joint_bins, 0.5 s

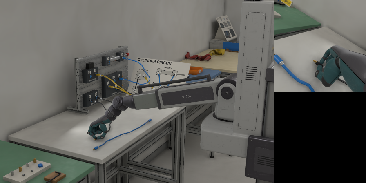R joints 1 75 114 28 -43 -22, 720 74 0, -4 25 -97, 98 18 0, 0, tips 18 37 104, 20 56 102, 7 32 74, -8 28 68, -16 30 59. Torso joints 697. Base. Camera -367 1720 809, 44 -86 -27, -89 -46 0

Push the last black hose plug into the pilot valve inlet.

149 136 105 136 102 115 1 127 121 132 126 136 135 128 128 126 128 128 127 128 129 126 128 128 128 128
